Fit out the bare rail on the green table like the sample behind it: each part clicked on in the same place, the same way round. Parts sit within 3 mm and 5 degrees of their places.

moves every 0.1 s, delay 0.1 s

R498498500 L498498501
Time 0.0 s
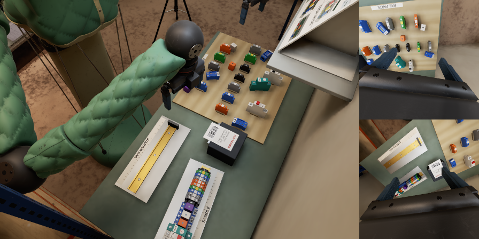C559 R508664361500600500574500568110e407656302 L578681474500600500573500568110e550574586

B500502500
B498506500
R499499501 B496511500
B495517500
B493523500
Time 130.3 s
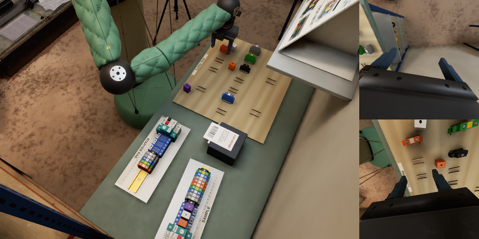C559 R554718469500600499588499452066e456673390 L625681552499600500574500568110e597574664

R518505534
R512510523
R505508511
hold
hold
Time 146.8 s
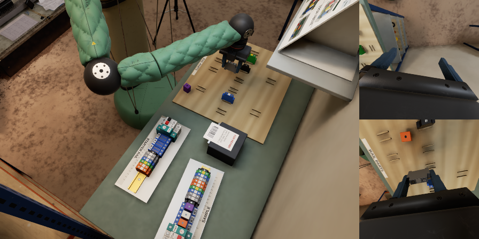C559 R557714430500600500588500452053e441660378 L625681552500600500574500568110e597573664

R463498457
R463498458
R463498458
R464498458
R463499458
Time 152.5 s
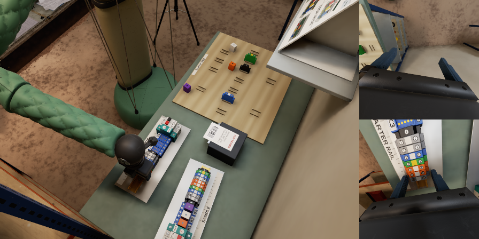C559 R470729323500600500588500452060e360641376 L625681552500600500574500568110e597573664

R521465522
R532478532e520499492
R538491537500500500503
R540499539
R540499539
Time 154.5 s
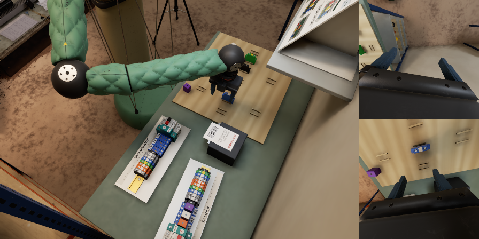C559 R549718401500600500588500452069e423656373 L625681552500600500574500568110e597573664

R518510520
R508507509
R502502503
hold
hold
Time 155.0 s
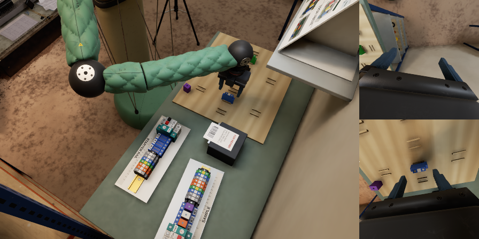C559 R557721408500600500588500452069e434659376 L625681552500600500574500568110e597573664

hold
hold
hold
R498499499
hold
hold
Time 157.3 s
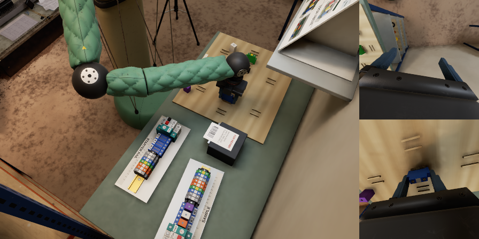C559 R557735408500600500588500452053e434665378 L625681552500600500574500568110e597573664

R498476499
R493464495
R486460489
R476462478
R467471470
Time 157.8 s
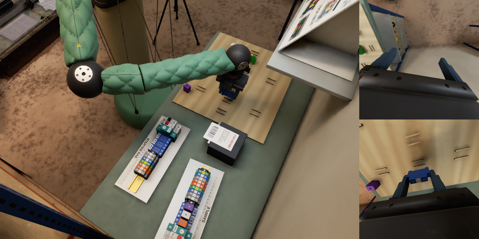C559 R554722405500600500588500452053e431659375 L626681552499600500574500568110e597573664

R462481465
R460488463
R460493462
R460495461
R460498462
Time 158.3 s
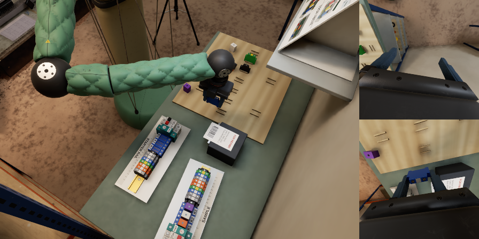C559 R535713386500600500588500452053e410651370 L625681552500600500574500568110e597573664

R458499461
R459499463
R459499462
R460499462
R459499461
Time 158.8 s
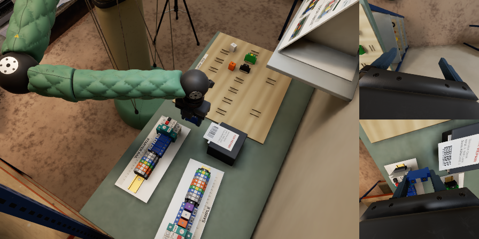C559 R514712366500600500588500452053e388645369 L625681552500600500574500568110e597573664

R460500463
R460500463
R459500463
R460500462
R459501461
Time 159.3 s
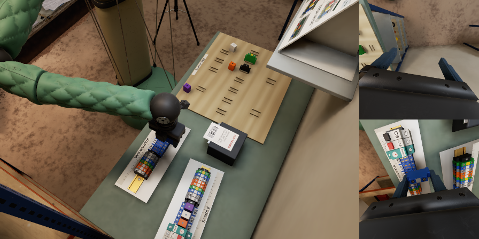C559 R493713345500600500588500452053e370640372 L625681552500600500574500568110e597573664

R460503463e485492503
R461505464
R464507466499499500500
R471512474
R480514481
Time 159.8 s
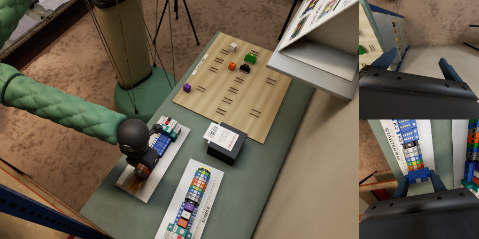C559 R471716323500600500588500452053e358636375 L625681552500600500574500568110e597574664

R489510491
hold
hold
hold
hold
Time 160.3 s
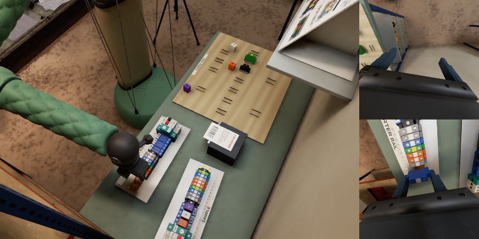C559 R467720319500600499588500452053e357636376 L625681552500600500574500568110e597573664

hold
R500498501
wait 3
R500512502
R500526502501501499500
R500530502
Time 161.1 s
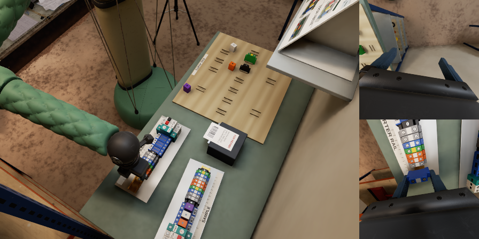C559 R468722320500600500588500452053e357637376 L625681552500600500574500568110e597573664

R500525501
R500518501
R500512501
R499511501
R499514501
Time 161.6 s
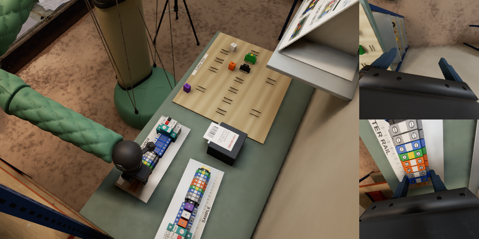C559 R468734320500600501588500452053e360642376 L625681552500600500574500568110e597573664

R499516501
R499517501
R499508501
R499499501
R499496501
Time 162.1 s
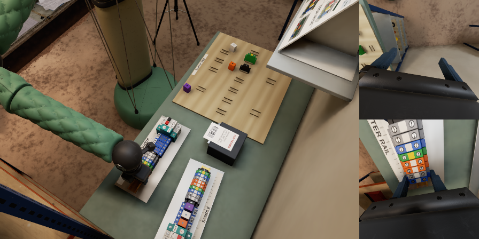C559 R468734320501600500588500452053e361642376 L625681552499600500574500568110e598575664

hold
hold
hold
R500496501500500500510
R500496501500500500507
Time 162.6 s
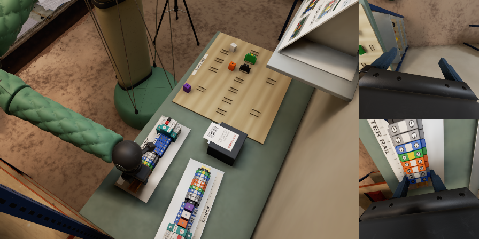C559 R468734320501600500588500452053e360642376 L625681552500600500574500568110e597573664

hold
hold
R499497501
R500484502
R502470505
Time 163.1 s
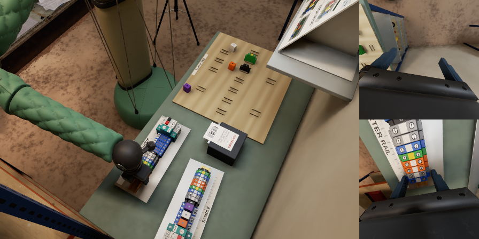C559 R468733320500600500588500452060e360642376 L625681552500600500574500568110e597573664

R510461514
R519461524e508490494
R526472532
R532483538
R535494541
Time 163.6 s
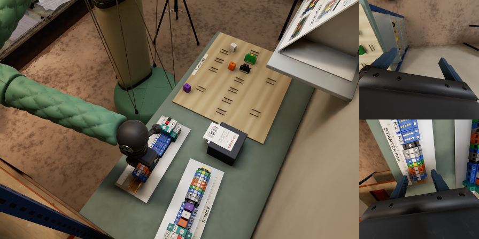C559 R477716331501600500588500452060e361637374 L625681552500600500574500568110e597574664

R535498541
R534500542
R533499541500500500503
R534499542
R533500542
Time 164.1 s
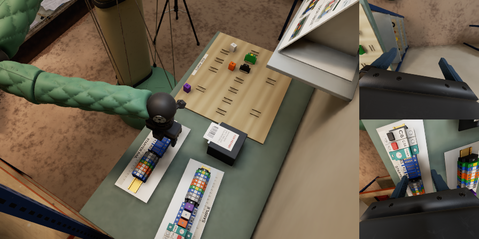C559 R495715351500600500588500452062e371641372 L625681552500600500574500568110e597574664

R534500541e535511495
R535500542e538510495
R534499541
R533500541
R533499540
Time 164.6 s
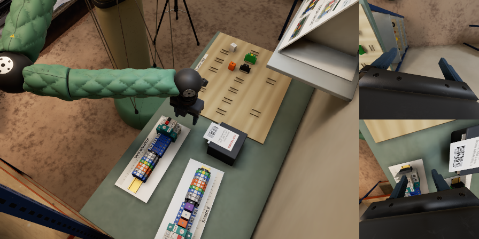C559 R513716374500600500588500452063e387647370 L625681552499600500574500568110e597574664

R533500541
R533500541
R533499541
R533499541
R534499542500500500503
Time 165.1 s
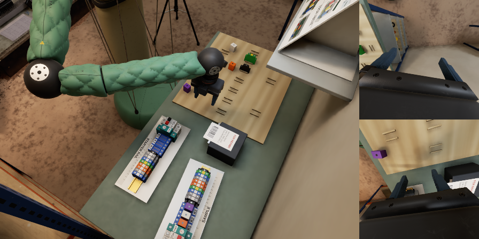C559 R532716396500600500588500452063e408654371 L625681552500600500574500568110e597573664

R534500541
R533500540
R533499542
R533499542
R533499541
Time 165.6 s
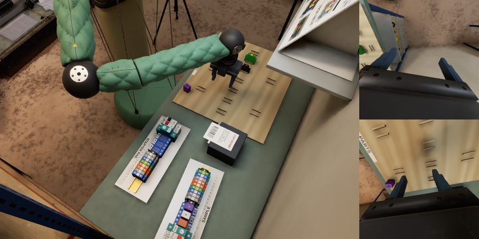C559 R551717419500600500588500452066e432660375 L625681552499600500574500568110e597573664

R534499541
R534499540
R533499541
R533499541
R533499541
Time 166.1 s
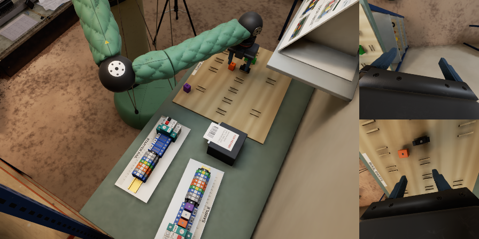C559 R570717441500600500587500452066e456664385 L625681552499600500574500568110e597573664

R533501540
R530503537500501499503
R523506530
R517509522
R508506510
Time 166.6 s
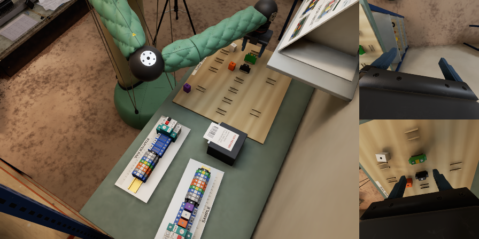C559 R587720462500600500587500451069e479666399 L626681552499600500574500568110e597573664

hold
hold
hold
hold
R499499501
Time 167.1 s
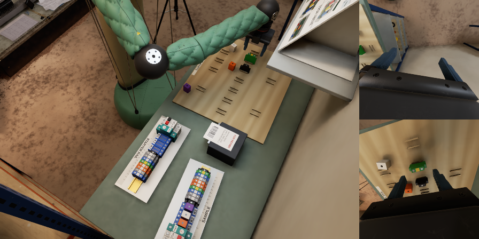C559 R589721464500600500587500451069e479667400 L625681552500600500574500568110e597573664

hold
hold
hold
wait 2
R498498500
R498498499
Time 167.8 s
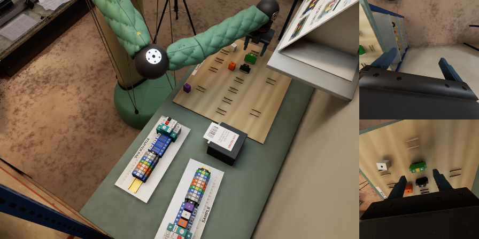C559 R589721464500600500587500451069e479667400 L625681552500600500574500568110e597573664

hold
hold
hold
R498508501
R498518501500499500500
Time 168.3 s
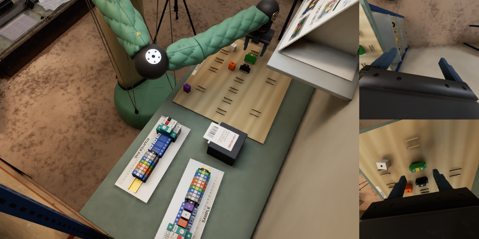C559 R589721464500600500587500451069e479667400 L625681552499600500574500568110e597573664

R498524501
R498524501e501514510
R498520501
R498514501
R498507500
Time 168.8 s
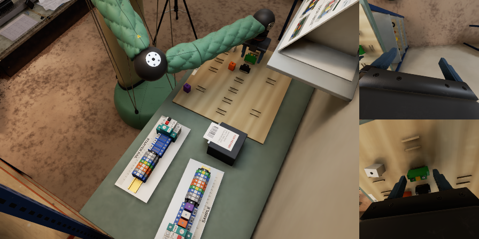C559 R588734464500600500588500452069e478673402 L625681552499600500574500568110e597573664

hold
hold
R499498500500500500476
hold
hold
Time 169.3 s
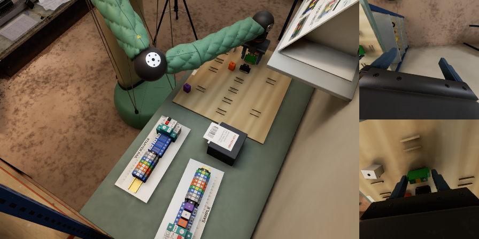C559 R588735464500600500588500452053e477673403 L625681552500600500574500568110e597573664

hold
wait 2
R498488500500500500490
R497476499
R492466492
R484463484
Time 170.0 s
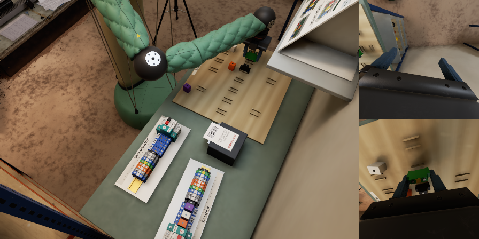C559 R588729464500600500588500452053e478671401 L625681552499600500574500568110e597573664

R475467472
R468476464
R464485459e464494477
R463489457
R463494458
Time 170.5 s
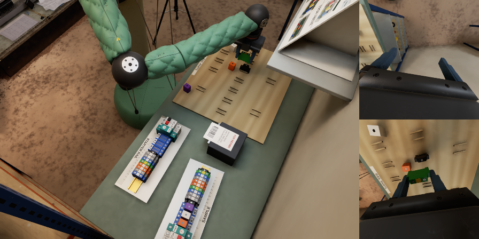C559 R573716446500600500588500452053e463664388 L625681552500600500574500568110e597573664

R463496457
R462498457
R463498457
R463498457
R462498457
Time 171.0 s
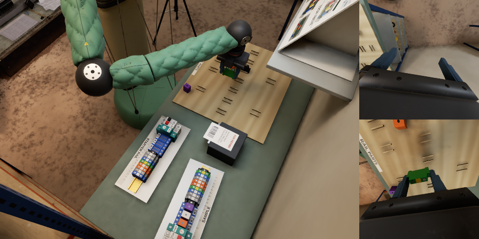C559 R554715422500600500588500452053e439659377 L625681552500600500574500568110e597573664

R463498458500499500500
R463499456
R463498457
R462498457
R463499458
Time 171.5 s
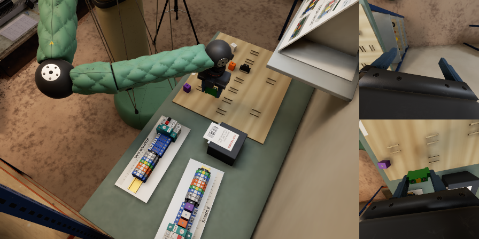C559 R533714397500600500588500452053e409652370 L625681552500600500574500568110e597573664

R462499457
R462498457
R462498457
R463499457
R462499456
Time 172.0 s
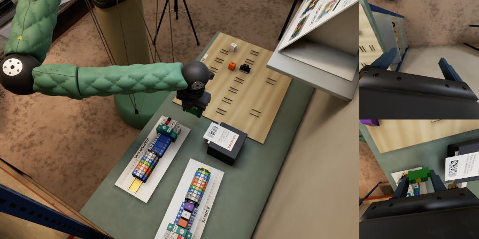C559 R515714376500600500588500452053e391647370 L625681552500600500574500568110e597573664

R462499456
R463498458
R462498456
R462498457
R462499456
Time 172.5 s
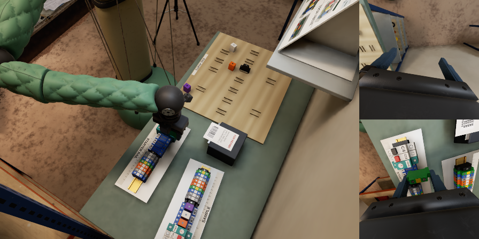C559 R496714352500600500588500452053e373641371 L625681552500600500574500568110e597573664

R463499458
R462500457
R464501458
R465504458
R467507462e495496501
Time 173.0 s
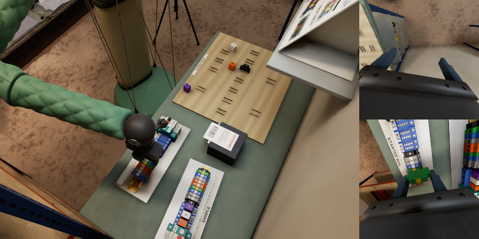C559 R477715328500600500588500452053e361637374 L625681552500600500574500568110e597573664

R472512469
R481513479
R489509489
hold
R499499501
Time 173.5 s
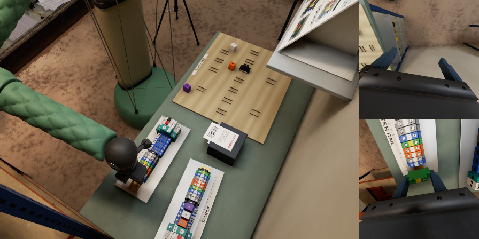C559 R467720316500600500588500452053e358636375 L625681552500600500574500568110e597574664

hold
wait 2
R500499501
R501499502
hold
hold
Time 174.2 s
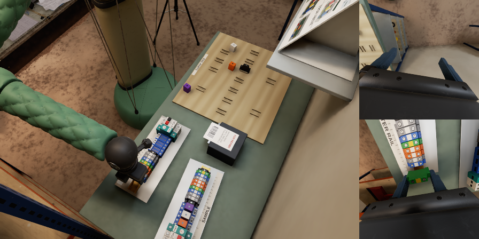C559 R467721316500600500588500452053e358636375 L625681552500600500574500568110e597573664

hold
R498512502
R497524503
R498529503
R500523502
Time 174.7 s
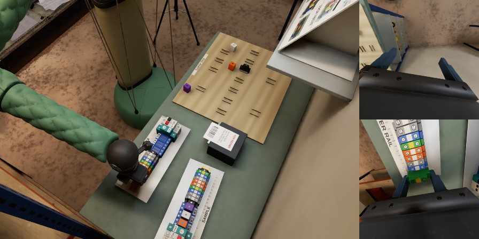C559 R466729317500600500588500452053e359639376 L625681552500600500574500568110e597574664

R500518502
R499511501
R499511501
R499513501
R499516501
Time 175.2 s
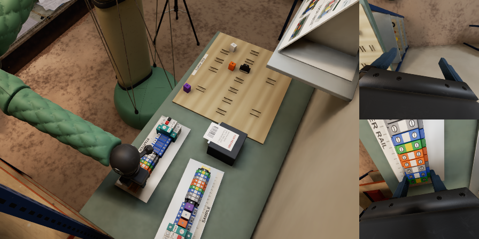C559 R467735317500600500588500452053e360642376 L625681552500600500574500568110e597573664

R499517501
R499508501
R499498501
R499496501
hold
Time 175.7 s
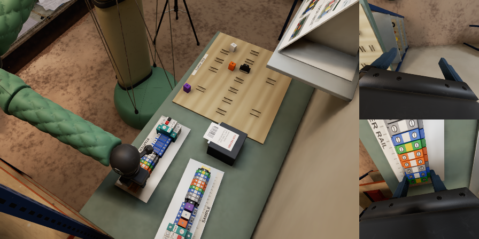C559 R467735317500600500588500452053e360642376 L625682551499600500574500568110e598575664

hold
hold
R499496501500500500510
R499496501500500500507
hold
